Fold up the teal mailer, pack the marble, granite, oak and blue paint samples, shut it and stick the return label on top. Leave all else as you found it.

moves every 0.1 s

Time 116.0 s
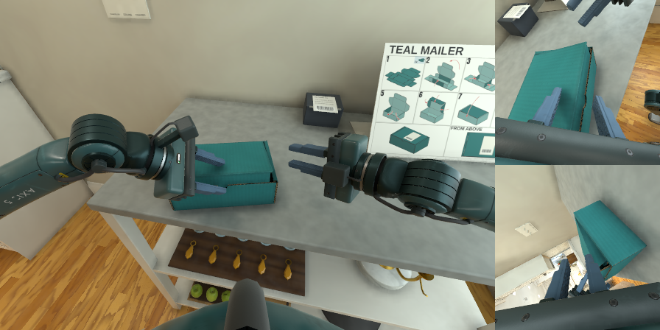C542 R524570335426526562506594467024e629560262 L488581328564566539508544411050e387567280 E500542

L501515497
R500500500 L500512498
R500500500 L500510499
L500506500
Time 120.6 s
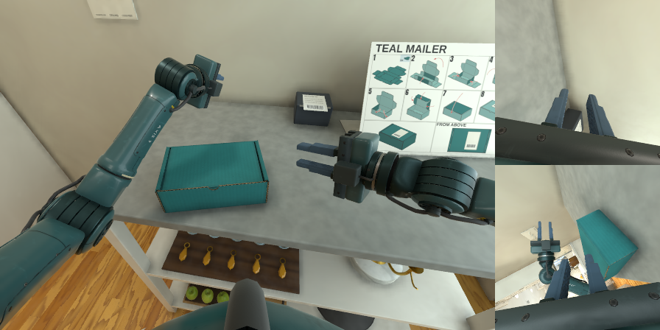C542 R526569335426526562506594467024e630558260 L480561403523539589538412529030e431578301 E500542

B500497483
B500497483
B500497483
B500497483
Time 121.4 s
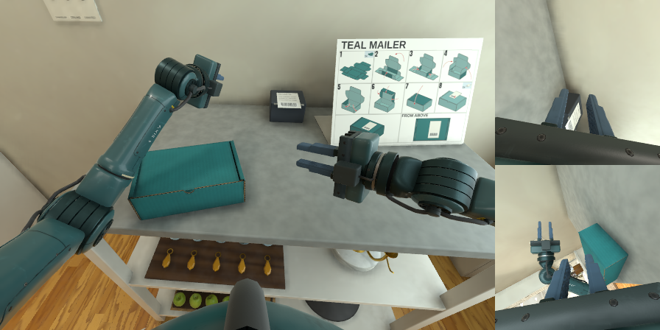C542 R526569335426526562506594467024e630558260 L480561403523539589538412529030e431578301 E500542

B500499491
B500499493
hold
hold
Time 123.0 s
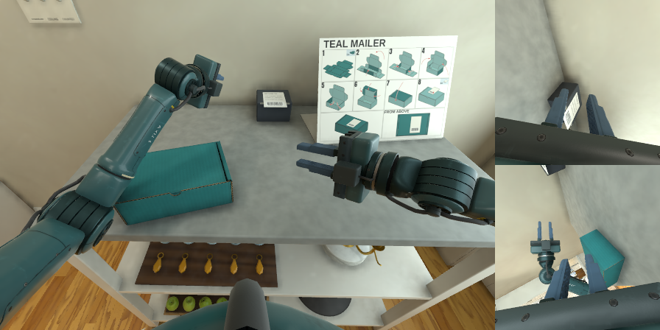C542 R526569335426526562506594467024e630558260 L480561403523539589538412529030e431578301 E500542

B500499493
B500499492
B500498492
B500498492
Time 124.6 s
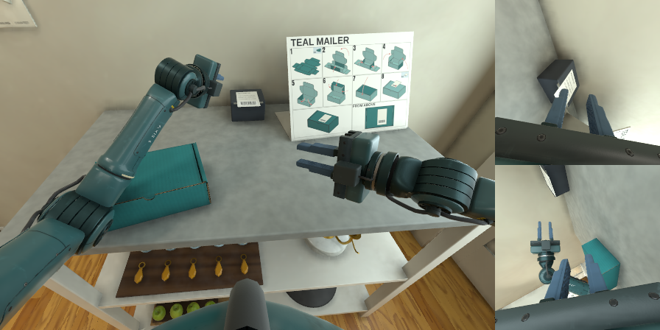C542 R526569335426526562506594467024e630558260 L480561403523539589538412529030e431578301 E500542

B500498491
B500498492
B500498492
B500499492
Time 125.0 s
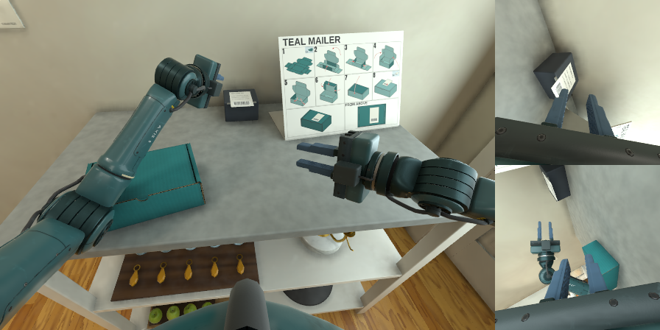C542 R526569335426526562506594467024e630558260 L480561403523539589538412529030e431578301 E500542

B500499492
B500499493
B500499494
B500499494
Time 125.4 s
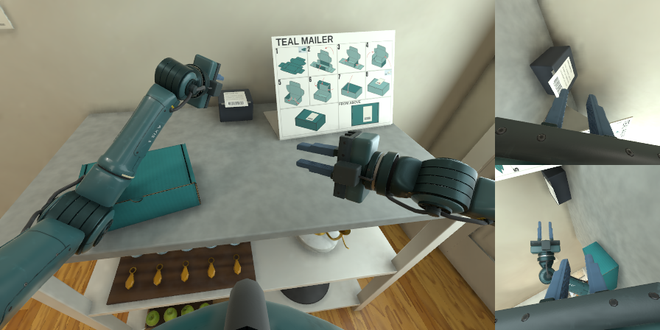C542 R526569335426526562506594467024e630558260 L480561403523539589538412529030e431578301 E500542

B500499494
B500499495
B500499496
B500499496
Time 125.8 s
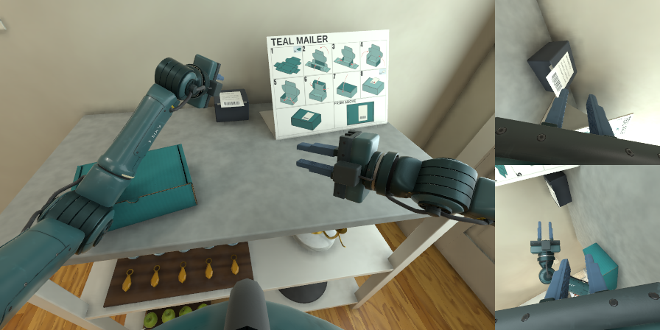C542 R526569335426526562506594467024e630558260 L480561403523539589538412529030e431578301 E500542

B500499497
B500500497
hold
hold
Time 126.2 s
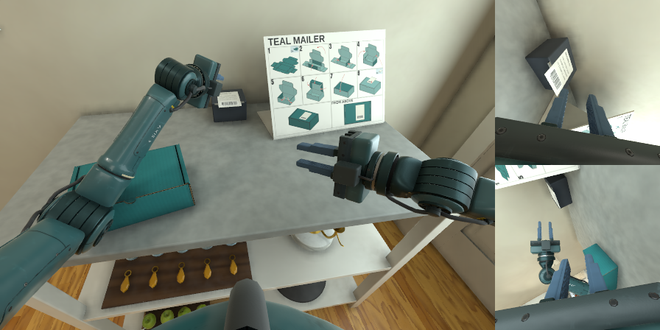C542 R526569335426526562506594467024e630558260 L480561403523539589538412529030e431578301 E500542

B500499499
hold
B500499495
B500499491
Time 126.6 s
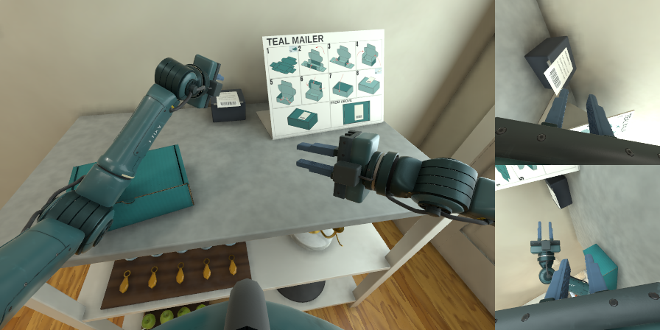C542 R526569335426526562506594467024e630558260 L480561403523539589538412529030e431578301 E500542

B500498487
B500497486
B500498488
B500499492
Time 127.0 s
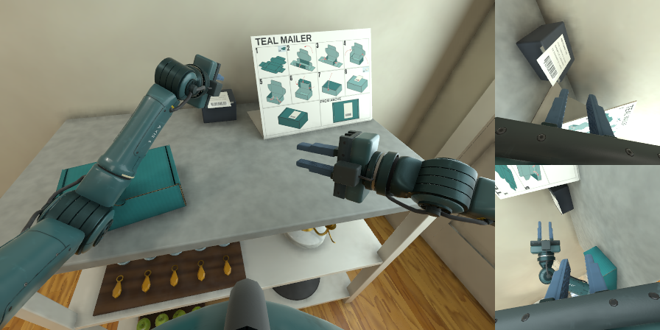C542 R526569335426526562505594467024e630558260 L480561403523539589538412529030e430578301 E500542

hold
hold
hold
hold
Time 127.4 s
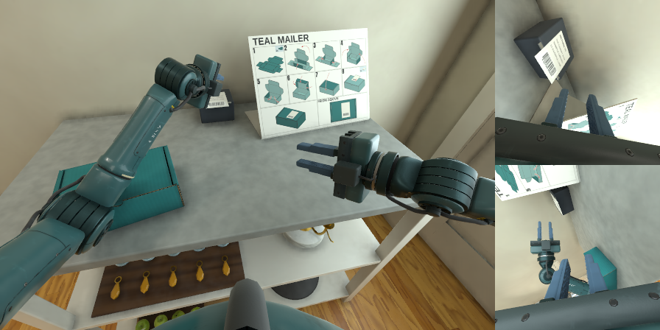C542 R526569335426526562506594467024e630558260 L480561403523539589538412529030e431578301 E500542

L496517497
L492534496500499500500
L491546500e492520485
L492545506e490511491
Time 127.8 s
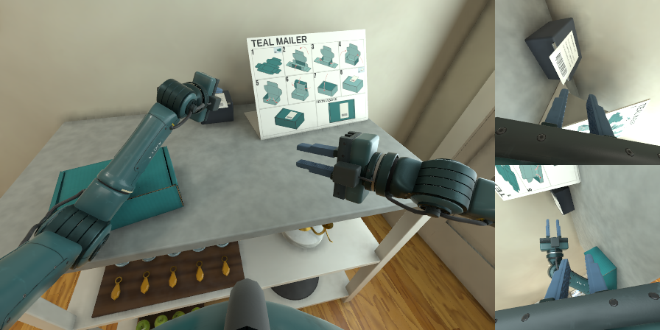C542 R526570335426525562505594467024e629558261 L478570403523537590538412527030e427583299 E500542

L493538507498499500500e491506494
L497503503500500499500
hold
hold
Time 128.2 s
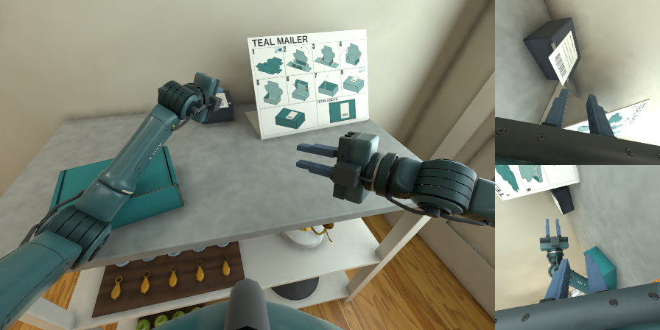C542 R526570335426526562505594467024e630558261 L478569403524536590538411526030e428583298 E500542

hold
L496508502498500500500
L498502502500500500500
L499498500
L501497498
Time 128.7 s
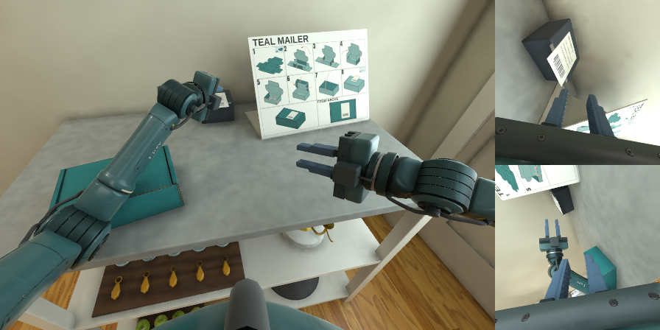C542 R526569335426526562505594467024e630558261 L479568403524535591538411525030e428583298 E500542

L501497497
hold
hold
L500503501
hold
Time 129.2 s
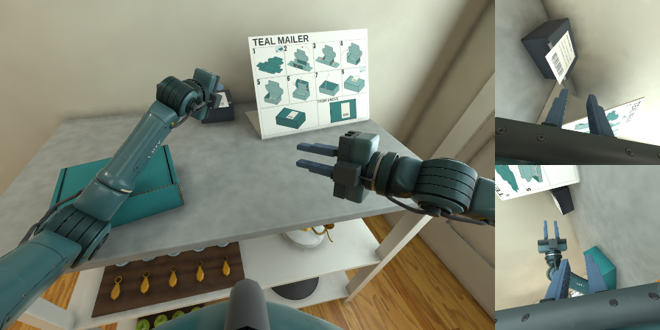C542 R526569335426526562505594467024e630558261 L479566402523536590538411525030e428583298 E500542

L500501501
L500500501500500500500e489491503
Le478482505
Le473475506
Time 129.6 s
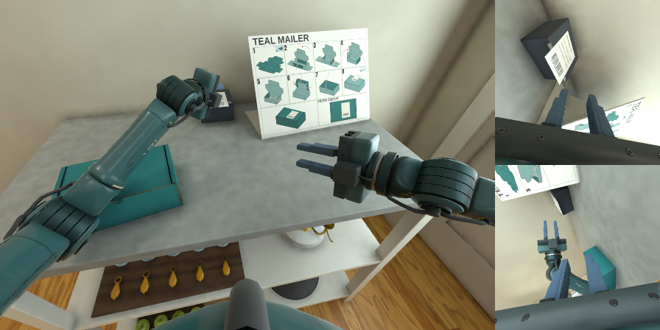C542 R526569335426526562506594467024e630558260 L479566401523536591538411525030e424579299 E500542

Le476474506
L501499500e479472506
Le481472505
Le483470505
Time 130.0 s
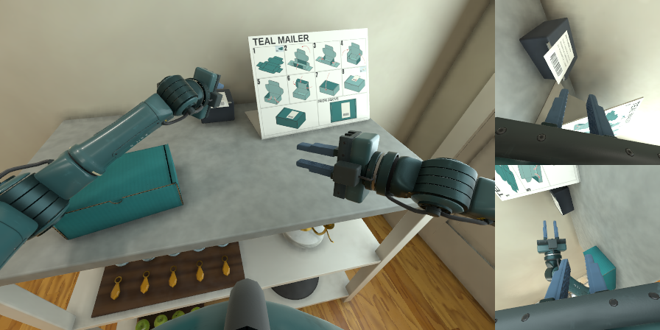C542 R526569335426526562506594467024e630558260 L479566401523536590538411525030e415568301 E500542

Le485470504
Le488468504
Le491471503
L500499500500500500500e493469503
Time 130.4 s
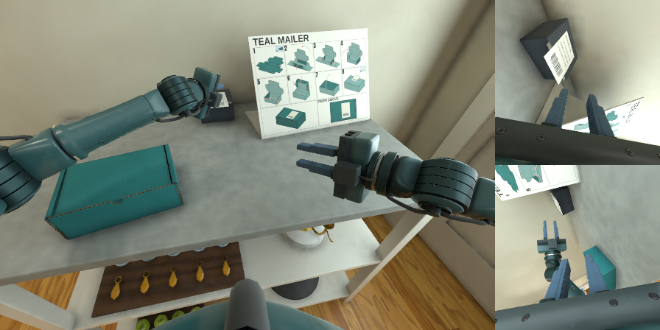C542 R526569335426526562506594467024e630558260 L479567401523536590537411526030e410556303 E500542

Le494469502
Le497472502
hold
hold
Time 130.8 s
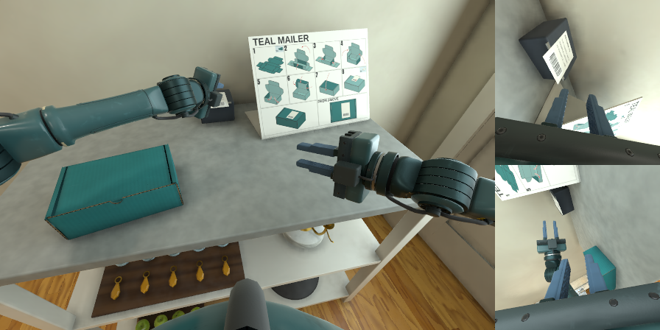C542 R526569335426526562506594467024e630558260 L479566401523536590537411525030e409545304 E500542

hold
hold
Re500500500 L500496493498510514470e495476498
L500493486496521528500
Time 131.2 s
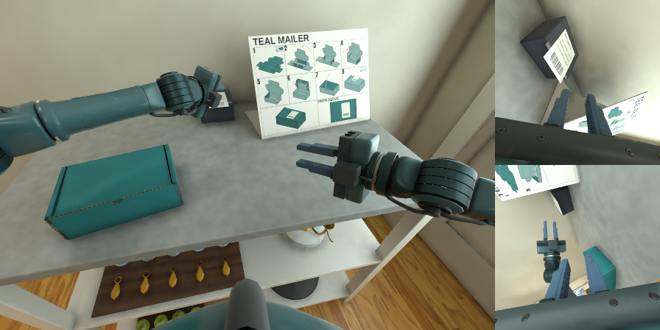C542 R526570335426526562506594467024e630558260 L479566400526541587551417523022e408543303 E500542

L498490482495528533500
L498496480495529532500
L496498479497530530500
L497500478498532528500
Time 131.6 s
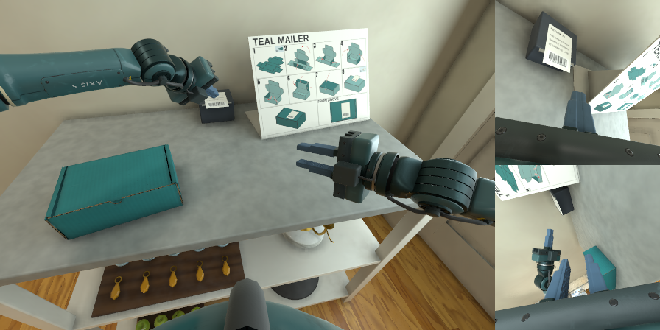C542 R526570335426526562505594467024e630558260 L477564391537560571586449498000e405526300 E500542

L496502478498534525500
L496504477499536524500
L496505476500537522500
L496505476501539521500
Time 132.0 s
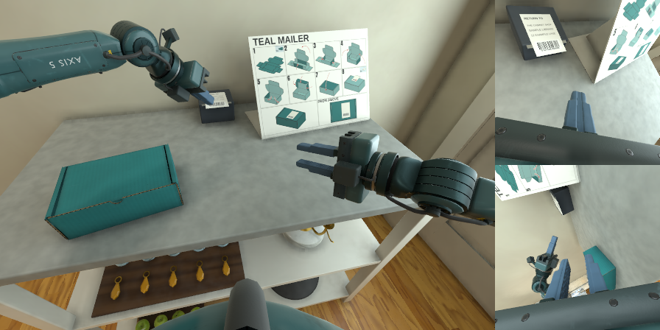C542 R526570335426526562506594467024e630558260 L476565382545574549586478454000e403525298 E500542

L496505477501540518500
L496505476502541516500
L496505476503542513500
L495503476503543510500
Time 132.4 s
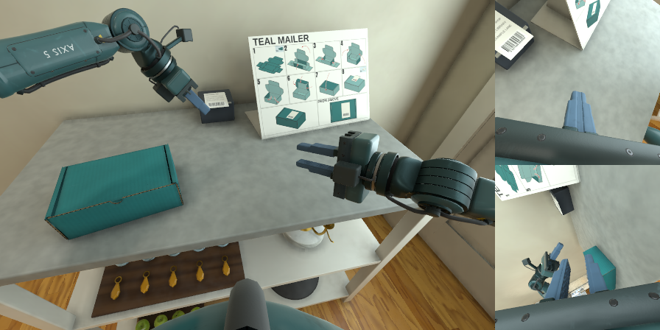C542 R526570335426526562506594467024e630558260 L474567372549584523549496413000e403528299 E500542

L494502477503543507500
L494501477503541505500
L497501484502528503500
hold
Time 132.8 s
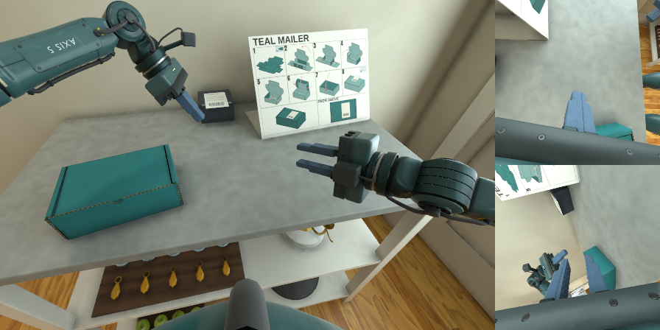C542 R526570335426526562506594467024e630558260 L472567365550587502503500400000e405531301 E500542

hold
hold
L499500501500500500500
hold
L500500500 B499502508
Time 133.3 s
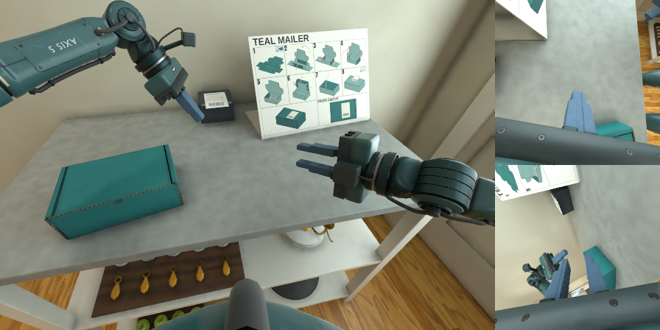C542 R526570335426526562506594467024e630558260 L472567365550587502503500400000e406531301 E500542

B498506523
B496510541
B495514555
B494517564
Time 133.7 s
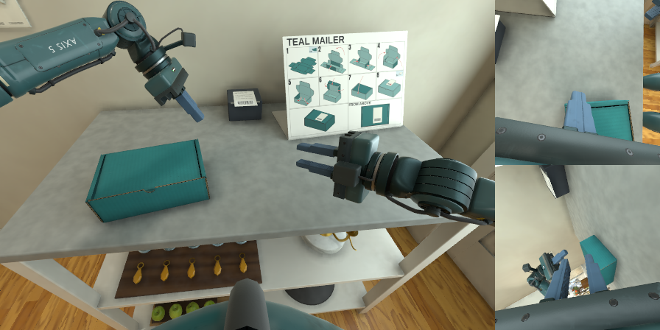C542 R526570335426526562506594467024e632558258 L472567365550587502503500400000e408531303 E500542

B493518569
B492518570
B493516563
B495512551
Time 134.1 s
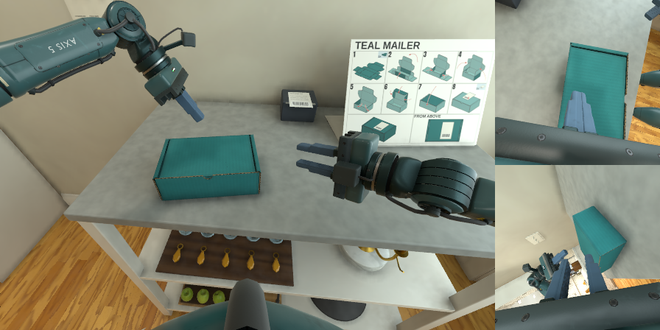C542 R526570335426526562506594467024e632558258 L472567365550586502503500400000e408531303 E500542

B497509536
B498504518
hold
hold
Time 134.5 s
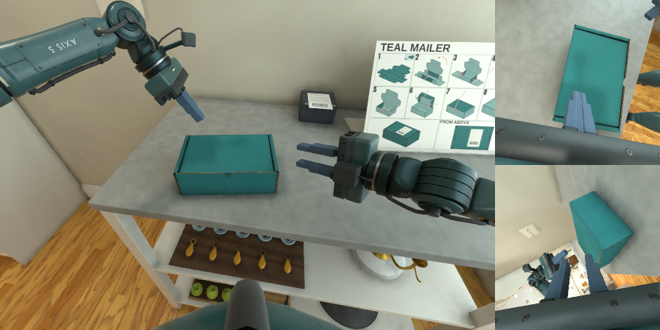C542 R526570335426526562506594467024e630558261 L472567365550587502503500400000e405531301 E500542

hold
hold
hold
hold
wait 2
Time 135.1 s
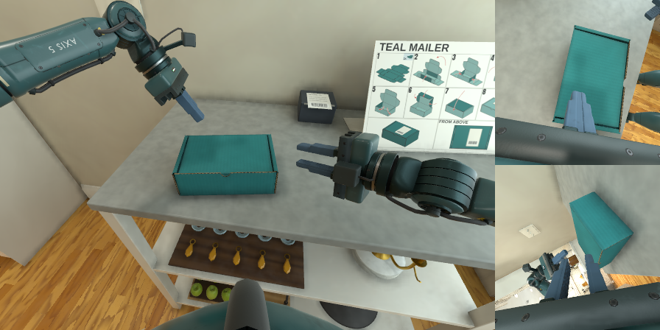C542 R526570335426526562506594467024e630558260 L472567365550587502503500400000e405531301 E500542

R499501501500499501500
R497502502499498501500
R495503504498497502500
R494503506498497503500
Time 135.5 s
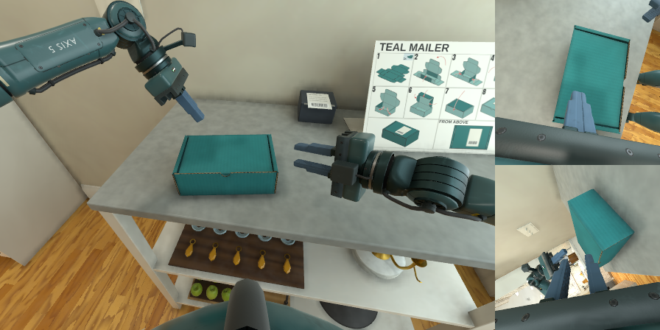C542 R525571336424526559504594465024e630558262 L472567365550587502503500400000e405531301 E500542

R493504508498496504500
R493503510497496506500
R493502513498496507500e494500513
R493501517498497507500e494501514
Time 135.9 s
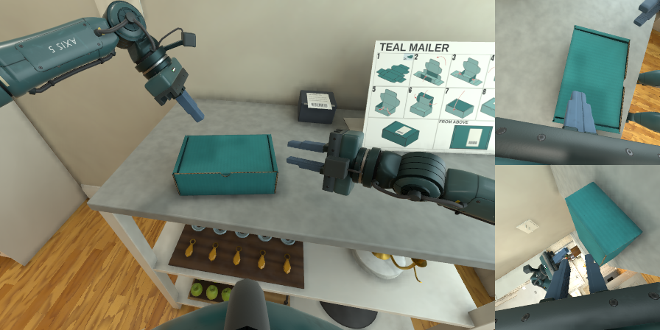C542 R522572341419521554499593463024e628558266 L472567365550587502503500400000e405531301 E500542

R495501522499499508500
R498500527500502508500
R502500532501504508500e490497517
R506500537501507507500e491493519
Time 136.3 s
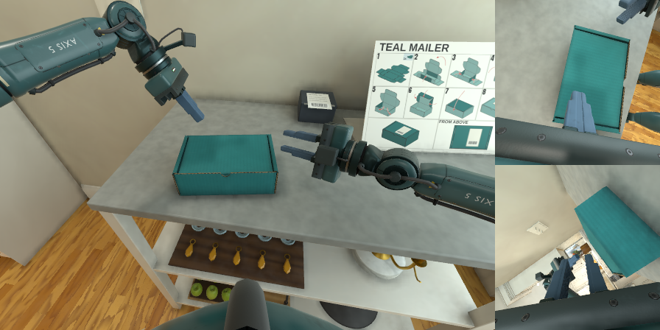C542 R521572353419511557487592463024e624558273 L472567365550587502503500400000e405531301 E500542

R511501543502510505500e491491519
R516503545502512503500e490490519
R521504547502515501500e490489518
R526505547502517499500
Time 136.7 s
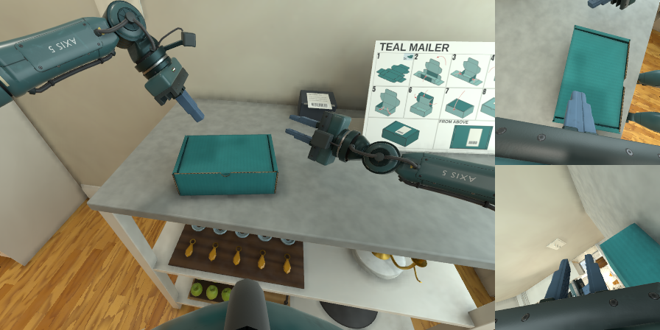C542 R528573372430507571477592469024e620554281 L472567365550587502503500400000e405531301 E500542

R530507546502518497500
R534506544502518495500e490487515
R535506539501518494500e492489511
R535506535500518493500e491488512
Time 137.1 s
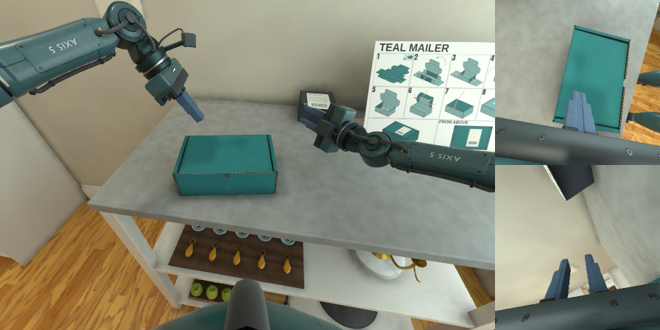C542 R542576389451509587476594477024e616550287 L472568365550587502503500400000e405531301 E500542

R534505530500516493500
R531504525500514493500
R527502519500512493500
R521501514500509494500
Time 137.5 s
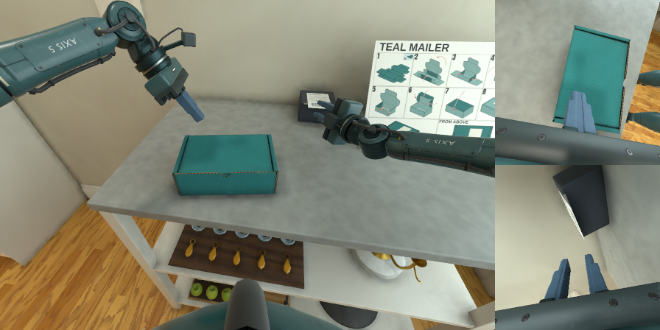C542 R554577399469513594482597481024e613544291 L472567365550587502503500400000e405531301 E500542

R515501509500507496500
R509501505
hold
hold
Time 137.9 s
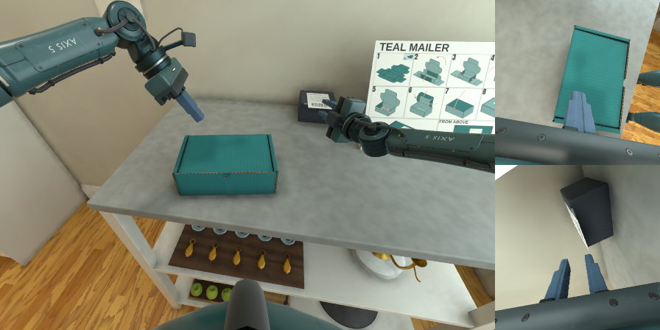C542 R557577401474514596484597482024e612543292 L472567365550587502503500400000e405531301 E500542

hold
R501509508503501494506
R503516517507501489500
R503517522508501489500
